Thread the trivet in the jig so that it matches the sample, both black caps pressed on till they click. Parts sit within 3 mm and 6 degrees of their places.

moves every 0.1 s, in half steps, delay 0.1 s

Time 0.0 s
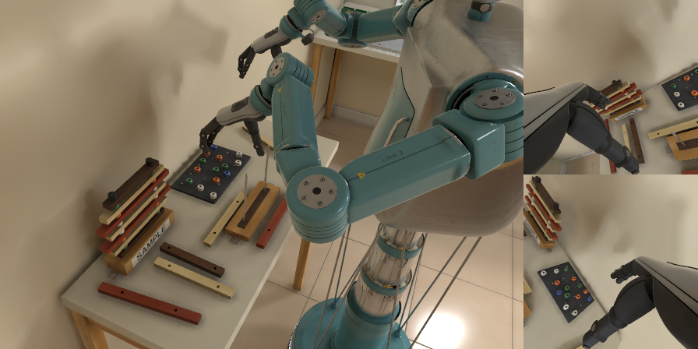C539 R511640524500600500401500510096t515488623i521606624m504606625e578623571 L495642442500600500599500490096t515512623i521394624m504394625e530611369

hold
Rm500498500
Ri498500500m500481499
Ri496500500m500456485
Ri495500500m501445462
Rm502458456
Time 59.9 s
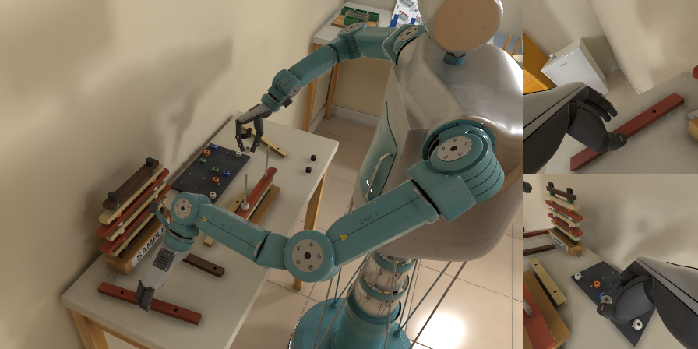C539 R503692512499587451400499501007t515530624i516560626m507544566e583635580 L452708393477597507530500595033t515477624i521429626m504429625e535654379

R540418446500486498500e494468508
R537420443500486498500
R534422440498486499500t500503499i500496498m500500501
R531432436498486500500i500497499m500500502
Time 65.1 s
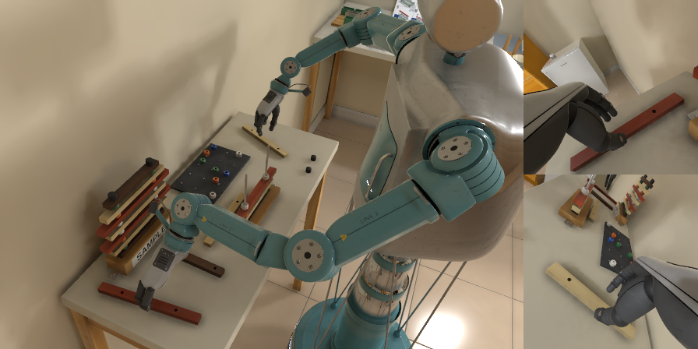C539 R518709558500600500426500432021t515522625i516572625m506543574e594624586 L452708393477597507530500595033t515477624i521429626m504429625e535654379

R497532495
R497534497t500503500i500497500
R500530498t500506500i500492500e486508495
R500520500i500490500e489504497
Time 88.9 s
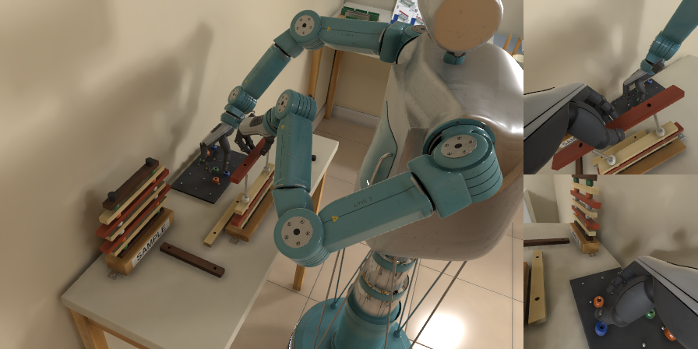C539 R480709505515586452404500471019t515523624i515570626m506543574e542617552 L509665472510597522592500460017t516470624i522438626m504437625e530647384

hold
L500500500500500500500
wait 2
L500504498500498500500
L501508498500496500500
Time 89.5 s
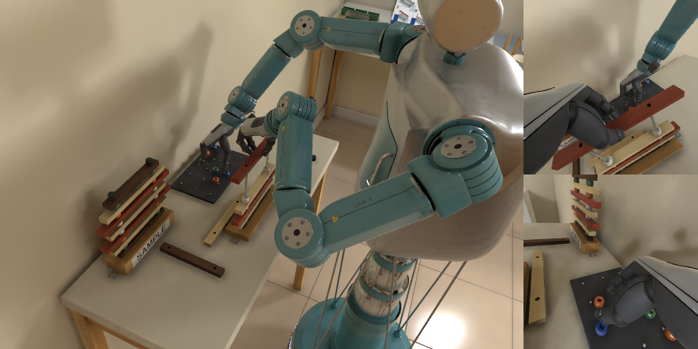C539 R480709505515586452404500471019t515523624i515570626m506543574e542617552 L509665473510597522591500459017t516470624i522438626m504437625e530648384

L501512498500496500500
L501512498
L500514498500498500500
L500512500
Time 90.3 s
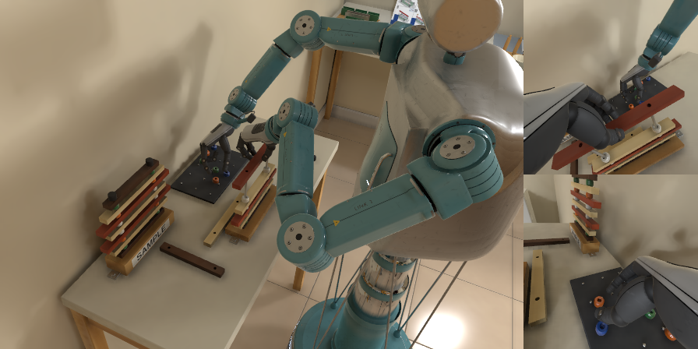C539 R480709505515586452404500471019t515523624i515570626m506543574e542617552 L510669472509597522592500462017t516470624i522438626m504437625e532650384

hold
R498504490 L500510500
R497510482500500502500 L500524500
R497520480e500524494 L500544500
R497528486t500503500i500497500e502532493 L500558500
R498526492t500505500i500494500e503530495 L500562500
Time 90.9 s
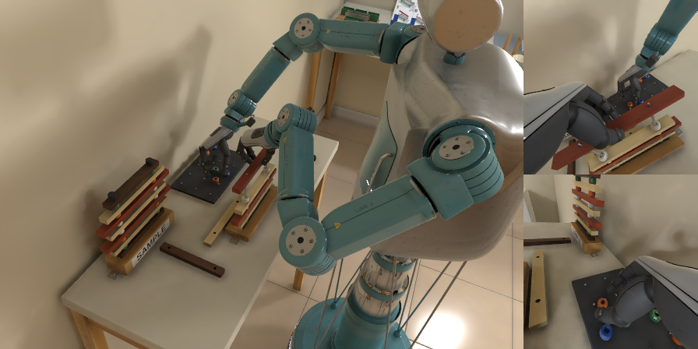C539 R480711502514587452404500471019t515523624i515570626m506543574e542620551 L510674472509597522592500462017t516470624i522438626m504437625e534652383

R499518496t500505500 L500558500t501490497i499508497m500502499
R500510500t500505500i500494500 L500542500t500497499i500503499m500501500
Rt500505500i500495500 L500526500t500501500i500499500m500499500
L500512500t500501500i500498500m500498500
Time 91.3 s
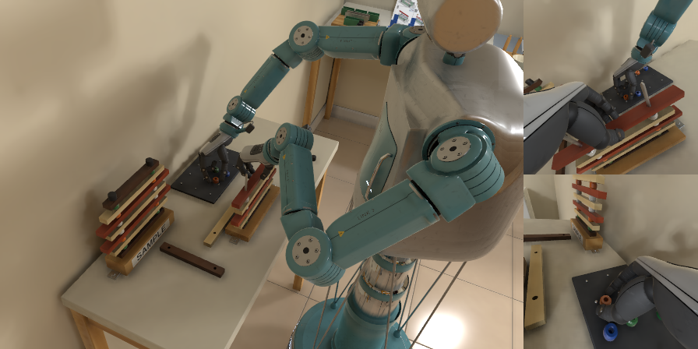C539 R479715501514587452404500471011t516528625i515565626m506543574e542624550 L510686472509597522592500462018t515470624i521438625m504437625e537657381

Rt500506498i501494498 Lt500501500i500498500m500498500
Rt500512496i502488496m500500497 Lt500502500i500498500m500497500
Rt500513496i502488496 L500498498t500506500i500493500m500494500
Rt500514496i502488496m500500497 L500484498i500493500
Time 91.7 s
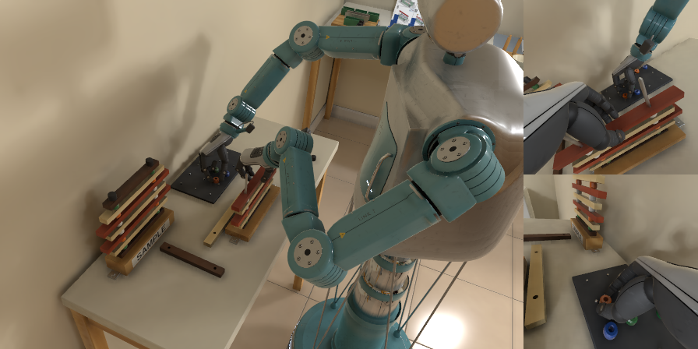C539 R479715501514587452404500471006t516530624i516560625m506544573e542624550 L510687472509597522592500462022t515472624i522435626m504434625e538658381

Rt500517495i502486495m500500497 L496472501
Rt501519494i503484494m500500497 L487466505
R500498500t501520493i503483493m500500497 L473472507
R500486500t501519494i503484494m500500497 L443488504500502500500e481474505
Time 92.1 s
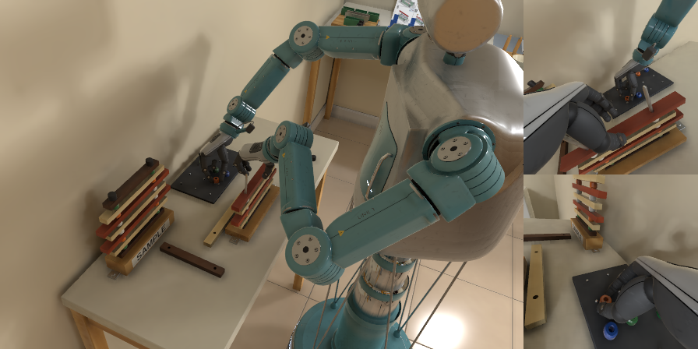C539 R479715501514587452404500471005t516531624i516559625m506544569e542625550 L509683473509597522592500462033t515477624i522429626m504429625e536656382

R500468498t501514496i501487496m500500497 L418506494
R507446486t501509498i500492498m500500497 L411522473500502500500
R516430473t501506499i500494499m500500497 L418536453
R525422454t500505499i500495499m500501498 L432544435502502500500
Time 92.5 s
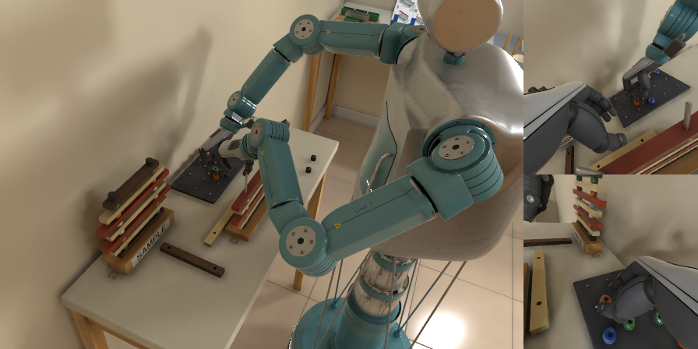C539 R480709500514587452404500471005t516532624i516560625m506544566e542619552 L494683471510597522592500460034t515478624i522428626m504429625e533652382

R535420442m500501500 L445552423500502500500
R541420434t500505499i500495498m500500501 L461558419500502502500
R543420433t501504499i501496498m500500502 L473564418
R541422434m500499503 L488566421
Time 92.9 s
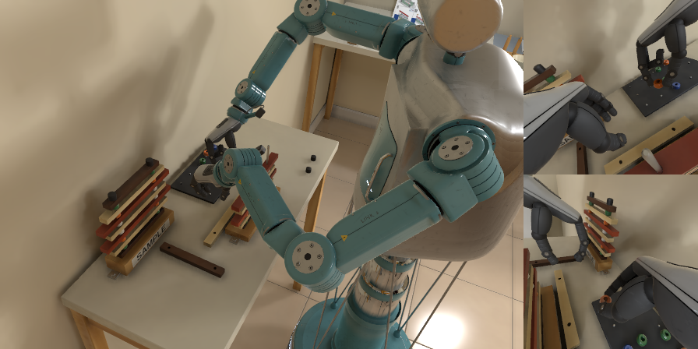C539 R486693489514587452404499471006t516531625i515560626m506545564e544605554 L482694456510597522591500459034t515478624i522428626m504429625e536652372

R540422432t500504499i500497499 L498564426
R539426428t500506499i501494499 L504550443e522502463
R540430424t500510497i501490497m500500499 L505534464
R538440422t501511497i502489497m500501498 L502516483
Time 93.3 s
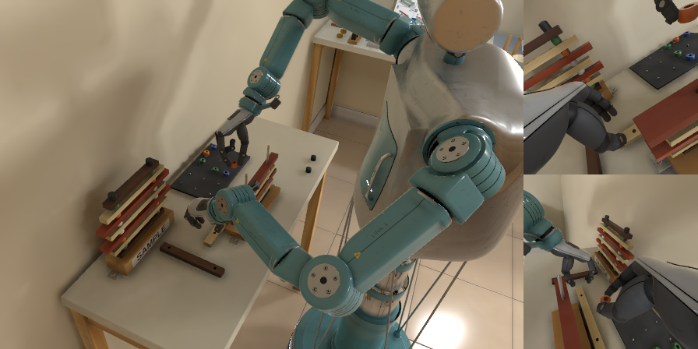C539 R495677474514587452404499471006t516531625i515561625m507544567e544592552 L480706442510597523591500459034t515478624i522428626m504429625e542654363

R534450425t500509497i501491497m500500497
R524470442t500507498i501493498m500501498
R515490463t500505498i501494498
R506500484 L500500502
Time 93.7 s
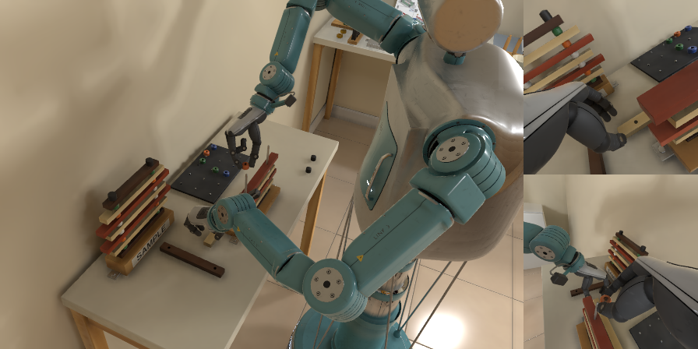C539 R502666459514587452404500471006t516532624i516560625m507544564e542585545 L480708439510597523591500459034t515478624i522428626m504429625e543654361

Rt500504499i500496499m500500501
Rm500499502
Rt501506499i501495499
Ri501494498m500500501
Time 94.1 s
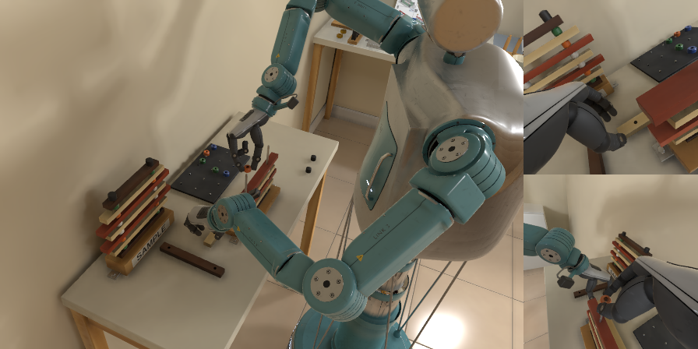C539 R503666457514587452404500471006t516531624i515560625m507544565e542586544 L481708439510597523591500459034t515478624i522428626m504429625e543654361

R498504500
R498512500500502500500t500505499i500495498
R498518499t500505499i500496499e495510495
R498520499i501495499m500500501e495512495
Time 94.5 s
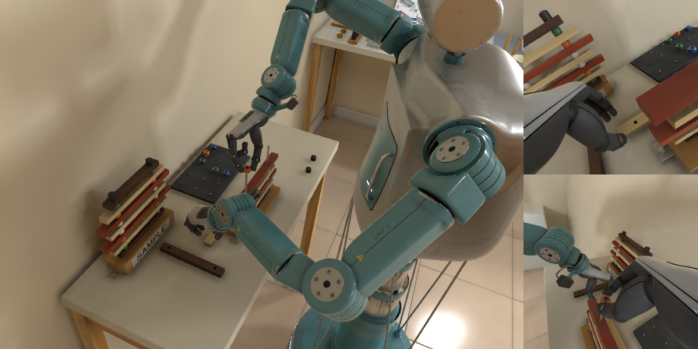C539 R502667457514587452404500471006t516531624i516560625m507544566e541587544 L481708439510597523591500459034t515478624i522428626m504429625e543654361

R500528500e492528500
R500538500
R500548500
R500562500t500504499i500496499 L502504500
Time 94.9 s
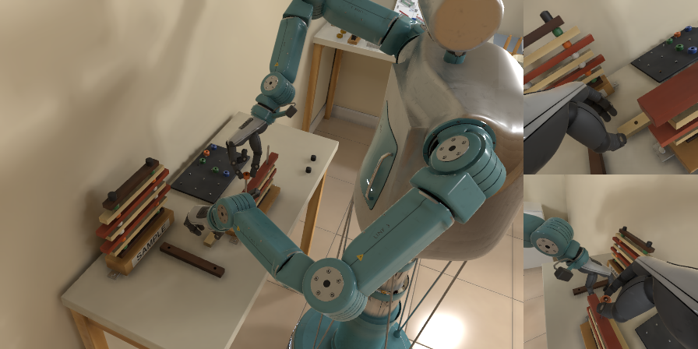C539 R502673457514587452404500472006t516531625i516560625m507544567e540592544 L480708439510597523591501459034t515478624i522428626m504429625e543653361

R498556500t500502499i500498499
R500540500t501500500i500499500
R500522500500500500500t500499500i500501500
Rt500499500i500502500
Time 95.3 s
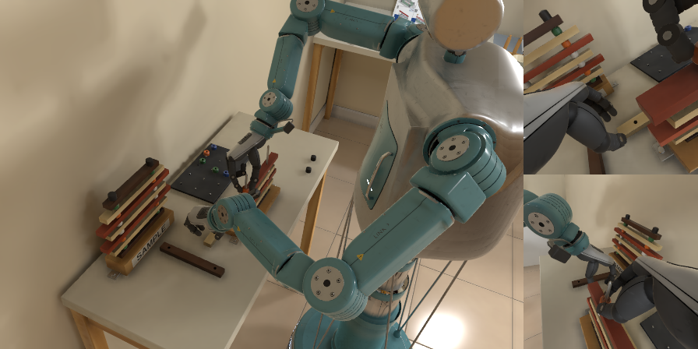C539 R502684457514587452404500472007t516530624i516560625m507544567e538603545 L481708439510597523591500459034t515478624i522428626m504429625e543653361

R500502500t500498500i500502500
Rt500497500i500503500
R500496506t500493500i500508500m500500502
R496486516t499495500m500501503
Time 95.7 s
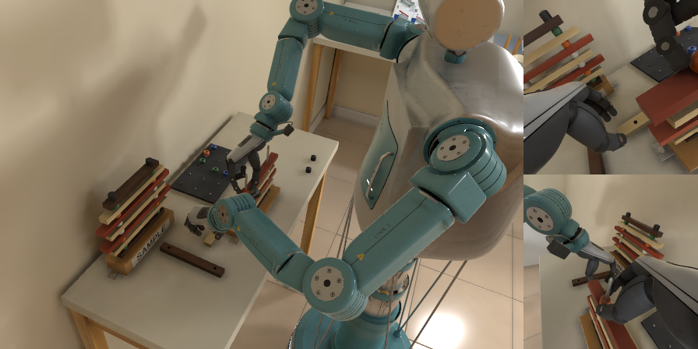C539 R502685457514587452404500472011t516528625i516563625m507544567e538605545 L481708439510597523591500459034t515478624i522428626m504429625e543653361

R488480532502500501500m500501504
R479478549509500502500m500500502
R472488561517500504500m499500502
R463500565527500508500m499500502
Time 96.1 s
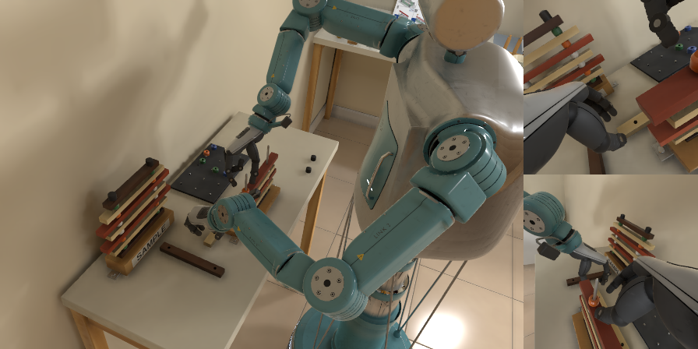C539 R500682464513588454404500472019t515523625i516570625m507545571e540599548 L481708439510597523591500459034t515478624i522428626m504429625e543653361

R457512565534500510500
R456520563536500511500e495472472
R458526560536500511500m500499501e496490483
R460530562536500511500e493508487
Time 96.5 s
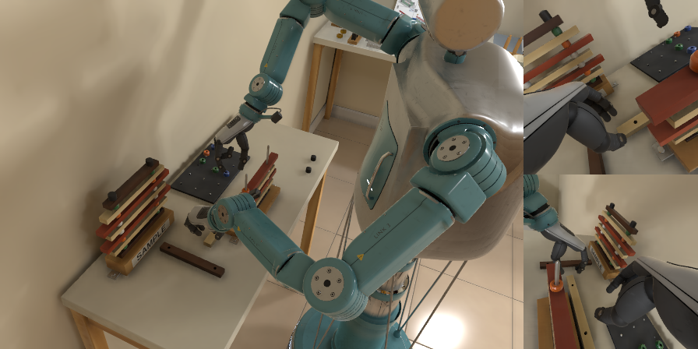C539 R491684478507596474404500472020t515523625i516570625m506545572e540590543 L481708439510597523591500459034t515478624i522428626m504429625e543654361

R459530564536500511500m500499501e493520496
R459534566535500509500m500500501e493536506
R462538568535500509500m500500501e495546514
R465540571534500512500e499556519
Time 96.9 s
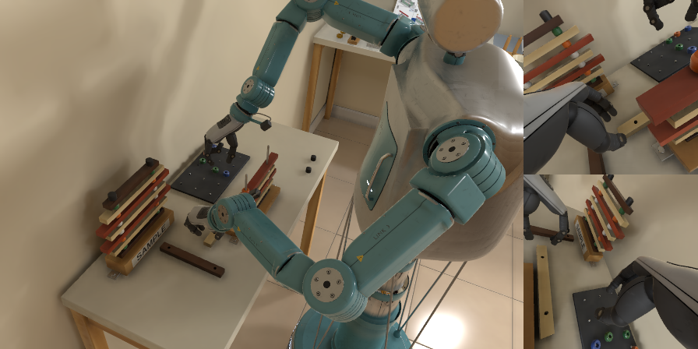C539 R483690492500600500404500471019t515523625i516570625m506544573e539594543 L481708439510597523591500459034t515478624i522428626m504429625e543654361

R471542572534500512500e502562522
R473538571536500511500e505560521
R481542569536500511500e507564519
R484540568534500512500e508560516
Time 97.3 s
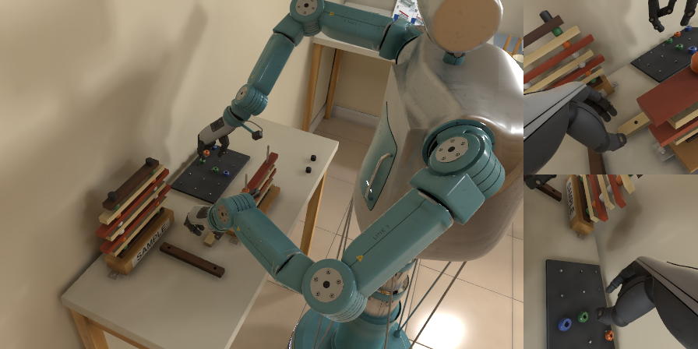C539 R476699508493597525404500471019t515523625i516570625m506544574e539606547 L481708439510597522591500459034t515478624i522428626m504429625e543654361

R488540567534500512500e509558512
R492538564534500512500e514558513
R495532553529500509500e513552509
R497522538520500507500e510538506
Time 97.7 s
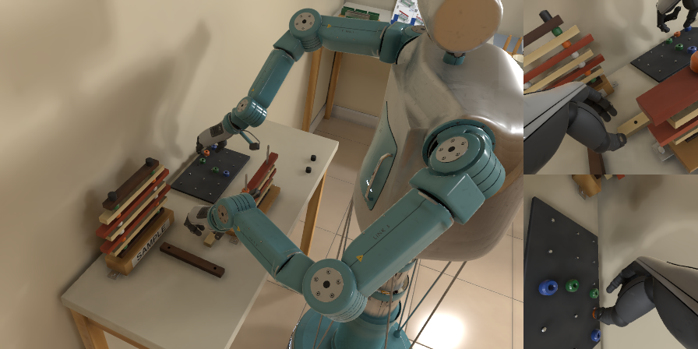C539 R473707523486587548404500471019t515523625i516570625m506544574e541618550 L481708439510597523591500459034t515478624i522428626m504429625e543654361

R497512521511500503500e505520503
R500504508504500501500
hold
hold
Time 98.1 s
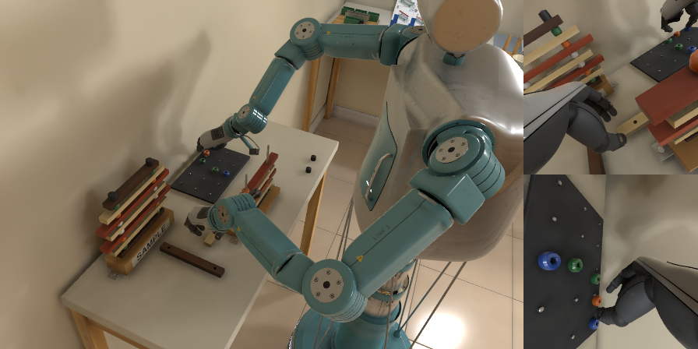C539 R473710529484581556404500472019t515523625i516570625m506544574e543623551 L481708439510597523591500459034t515478624i522428626m504429625e543654361

hold
R491504506
R485510514e504516501
R484520517e509528502
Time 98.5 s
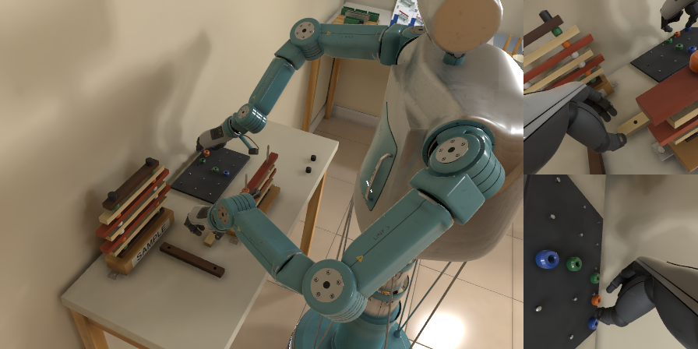C539 R471710530483581556404500472019t515523625i516570625m506544574e542623551 L481708439510597523591500459034t515478624i522428626m504429625e543654361

R487526516t500504500i500497500
R492526510t500506500i500495500
R497520503
R500510500t500505500i500495500
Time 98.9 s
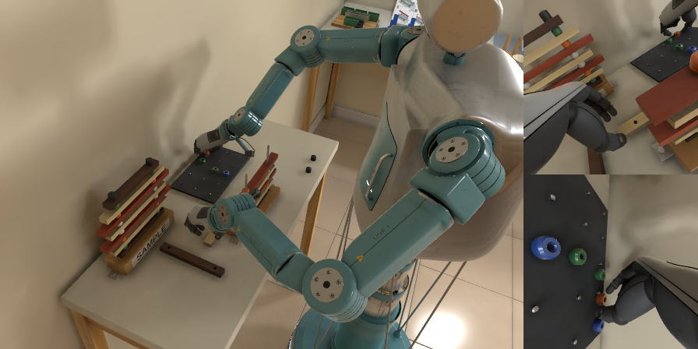C539 R469715533484581556404500472014t515527625i516567626m506544574e544628550 L481708439510597522591500459034t515478624i522428626m504429625e543654361

Rt500505500i500495500
Rt500501500i500498500
Rt501508498i501491498m500500499
Rt501512496i502487496m500500497
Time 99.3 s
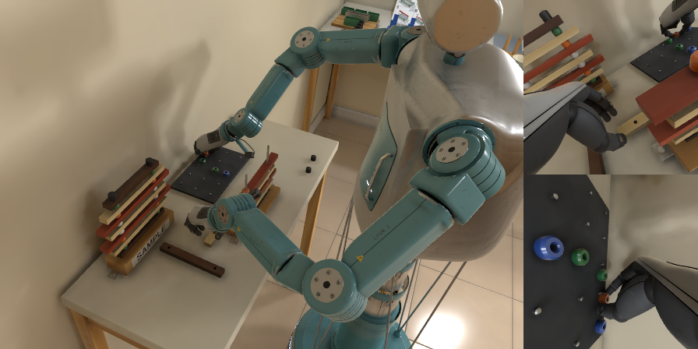C539 R469715533483581556404500471009t515531625i516564626m506544574e544629550 L481708439510597523591500459034t515478624i522428626m504429625e543654361

Rt501514496i502486496
Rt500510497i501489496m500500497
R500500500t501511497i502487496m500500497
R500486500t501509498i501489497m500500497
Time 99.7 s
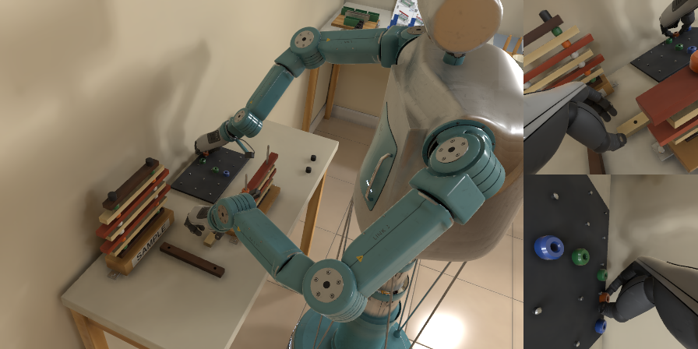C539 R469716533483581556404500471005t515533624i516562625m506544570e544629550 L481708439510597523591500459034t515478624i522428626m504429625e543654361

R502466500t502507498i501492498m500500497
R515446494i501493498m500500497
R531436486t502507498i501494498m500500497
R553432474t501506498i500495498m500500497e513452534
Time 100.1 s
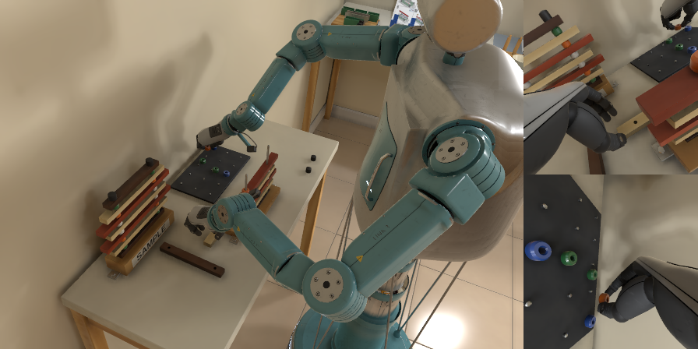C539 R472708532483581556404500471005t515532624i516561625m506544567e544626553 L481708439510597523591500459034t515478624i522428626m504429625e543654361

R571432461t501507498i500494498e511456528
R578434451t501509498i501492498m500501498e509464520
R576438443502500500500t502513496i502488496e502470508
R573438438t502516495i503485495e492470494
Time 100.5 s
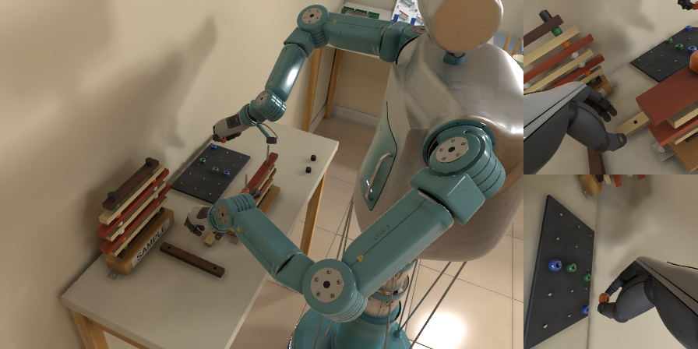C539 R486694523483581556404500471006t515532624i515561625m506545564e547617559 L481708439510597523591500459034t515478624i522428626m504429625e543654361

R570440434500500500500t502517494i503484494m500500499
R566440429
R564440428
R561438424e468478448
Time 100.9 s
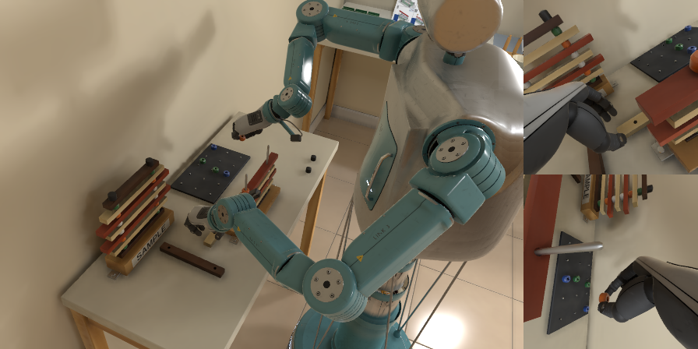C539 R500681509482581556404499471005t515533624i516561625m506545563e545612557 L481708439510597523591500459034t515478624i522428626m504429625e543654361

R559440423e465478437
R555444424e466480430
R552452429e468474426
R538470447e477468434
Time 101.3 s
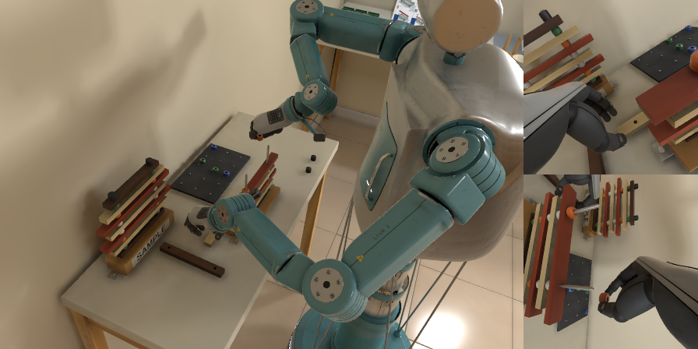C539 R512669493482581556404499471005t515533624i516561625m506545563e538608545 L481708439510597522591500459034t515478624i522428626m504429625e543654361

R524490465t502514496i501486496e485472450
R511500485t502509498i501492498e494482469
Rt501507498i500493498
Rt501506498i501494498
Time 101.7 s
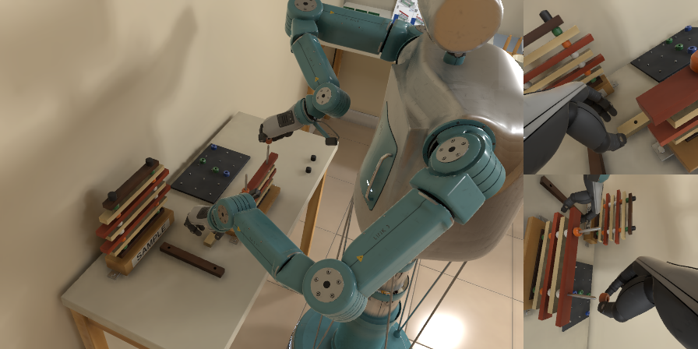C539 R517666487482581556404499471005t515533624i516561625m506545563e535602535 L481708439510597523591500459034t515478624i522428626m504429625e543654361

R500500500t501505499i500495499m500500501
hold
R500504500m500500502
R500512500500502498500e499498494 L500500502498500500500
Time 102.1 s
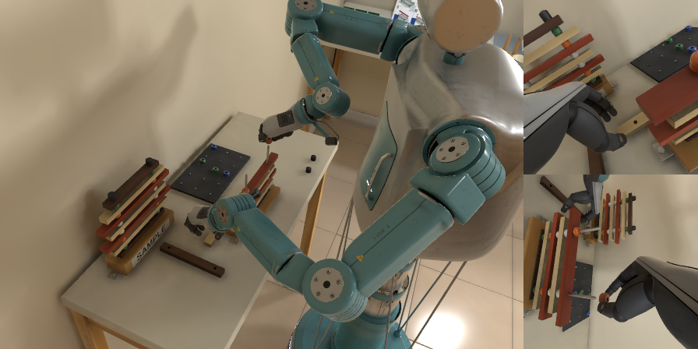C539 R517666487483581556404500471006t515532624i515562626m506545563e535602535 L481708439510597523591500459034t515478624i522428626m504429625e543654361

R500518500t501504499i501496499m500500502e498492490
R500520500t501503499m500500502e498492490
R500528502m500499503e498504490
R500538500t500503499
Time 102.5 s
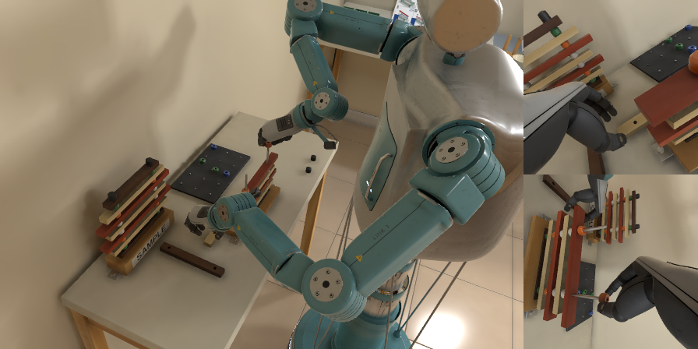C539 R517670487484581556404500472006t516532624i516562626m506544566e534601533 L481708440510597522591500459034t515478624i522428626m504429625e543654361

R500550500t500504499
R500560500
R500556500t500502499i500498499e499550494
R500538500t501500500i500500501
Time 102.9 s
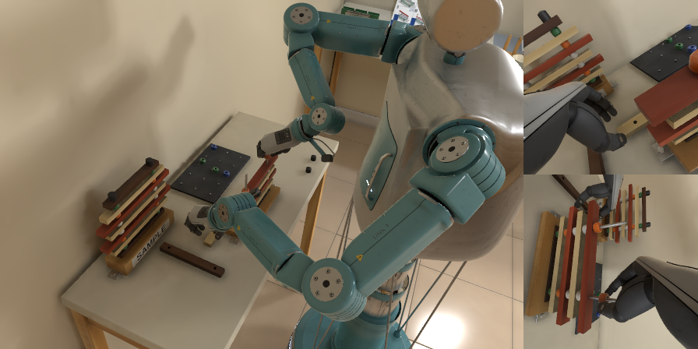C539 R517681487484581556404500472006t515532624i516562626m506543567e533607531 L481708440510597522591500459034t515478624i522428626m504429625e543654362

R500520500t500499500i500501500
R500508500t500498500i500502500
Rt500497500i500502499
Rt500497500i500503500
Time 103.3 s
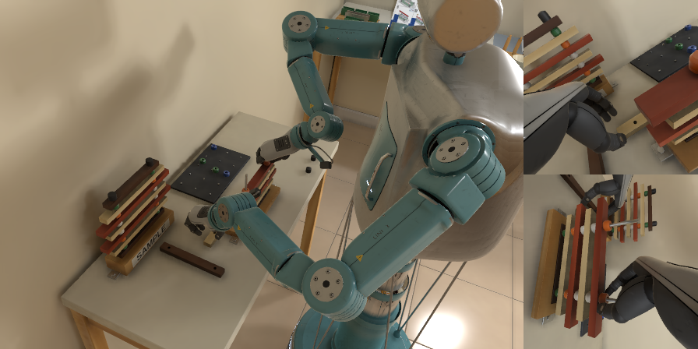C539 R517685487484581556404500472009t516530624i516564626m506544567e533612531 L481708440510597522591500459034t515478624i522428626m504429625e543654361

R502496493t500494500i500507500m500500502
R506488482
R507482469m500500502
R502480467496504499500i499501500m500500502
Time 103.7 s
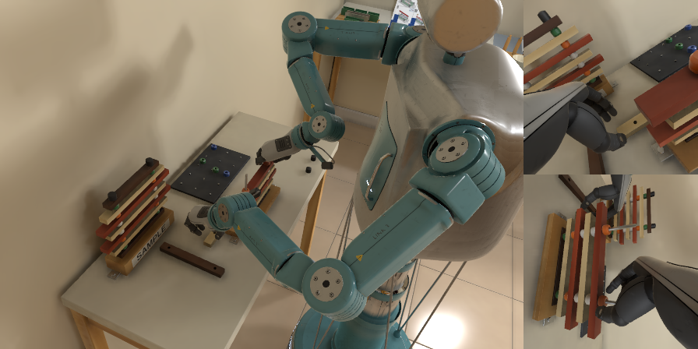C539 R517683485484581556404500472017t515524624i516570626m506544569e533612529 L481708440510597522591500459034t515478624i522428626m504429625e543654361

R491482471489510497500m500500505
R477486483480518495500m500500502
R467490492474522494500m500500502
R461494500472522495500m500500502
